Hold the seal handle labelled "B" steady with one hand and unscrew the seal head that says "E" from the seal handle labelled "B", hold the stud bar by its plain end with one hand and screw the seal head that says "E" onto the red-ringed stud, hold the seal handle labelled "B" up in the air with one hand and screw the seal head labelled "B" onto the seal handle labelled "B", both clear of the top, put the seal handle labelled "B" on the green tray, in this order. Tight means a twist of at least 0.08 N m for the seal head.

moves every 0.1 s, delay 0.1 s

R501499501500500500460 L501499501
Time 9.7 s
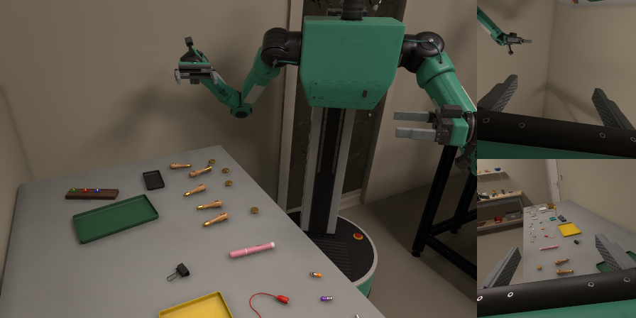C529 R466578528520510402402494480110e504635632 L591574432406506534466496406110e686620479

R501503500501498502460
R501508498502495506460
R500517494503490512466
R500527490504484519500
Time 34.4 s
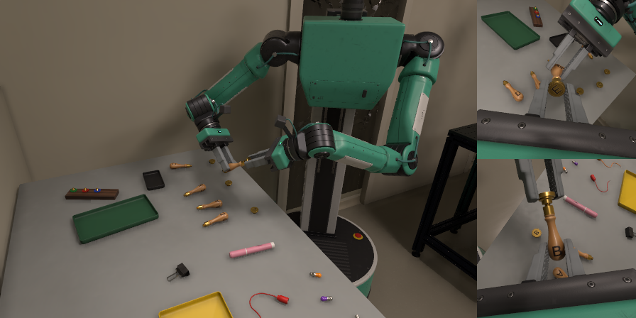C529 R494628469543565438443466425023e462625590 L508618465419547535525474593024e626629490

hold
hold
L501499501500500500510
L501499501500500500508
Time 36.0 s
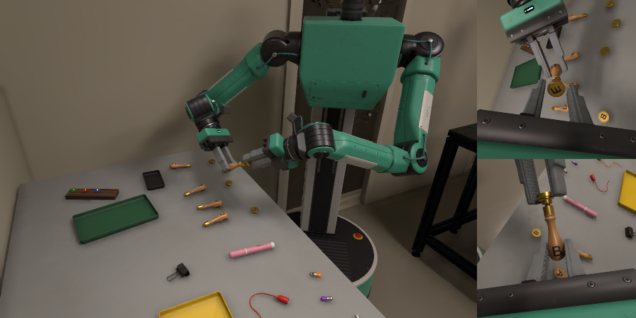C529 R494628469543566438444466425023e462625590 L508618465419547535554583514032e632625483

L502499501451529521500
L502499501450529522500e503495494
L501499501450529522500
L501499501451529522500
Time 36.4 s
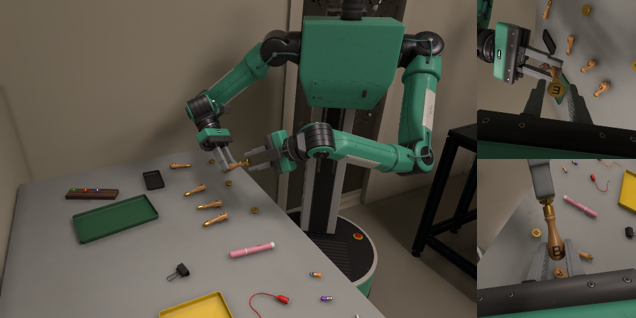C529 R494628469543566438444466425023e462625590 L508619465419547534511570430032e634623480

L501498501451529521500e501495496
L502499501451529521500
L501499501451529522500
L501499500451529522500
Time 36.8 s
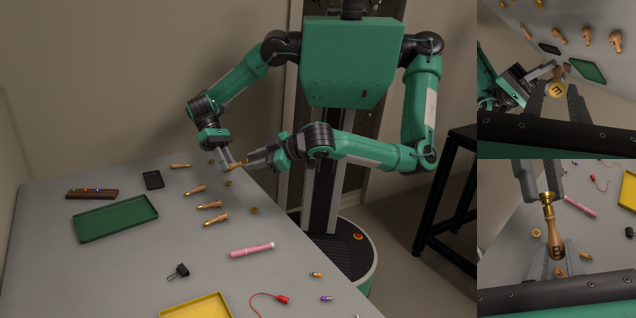C529 R494628469543566438444466425023e462625590 L508618465419547535463505407032e636621478

L501499501450529522500
L502498501451529521500e500497497
L502499501451529521500
L501499501450529522500
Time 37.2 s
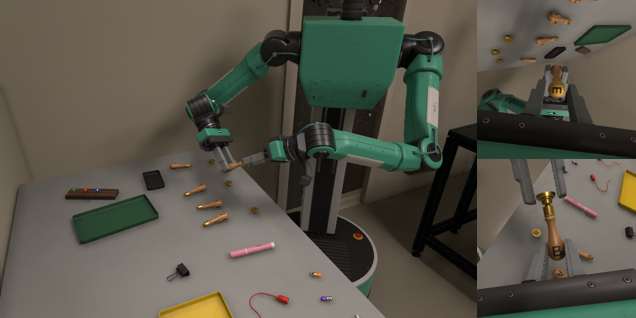C529 R494628469543566438444466425023e462625590 L508618465419547534442442443032e637620477

L501499501451529522500
L502499501451529521500
L502498500454527520482e499497498
L501498501470518513500
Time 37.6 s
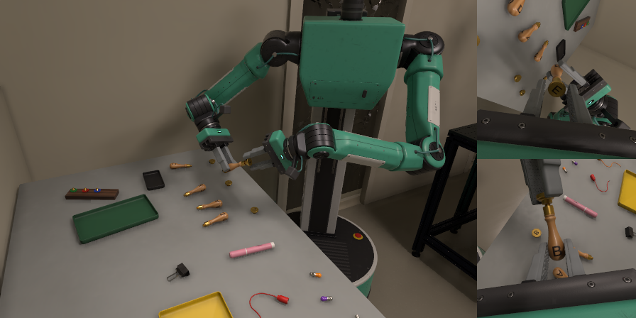C529 R494628469543566438444466425023e462625590 L508618465419547534458412520032e638618475

L501499501
L501499501498501501500
L501499501503498499500
L501499501520488491500
